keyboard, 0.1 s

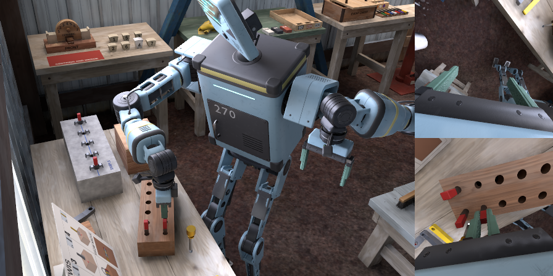R -112 978 989, 0 100 0, -9 0 100, 14. L 354 734 914, 0 100 0, -81 0 58, 110. Base. Camera 1095, 2 56 83, 100 -3 0

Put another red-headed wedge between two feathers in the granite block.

R> r15 x14
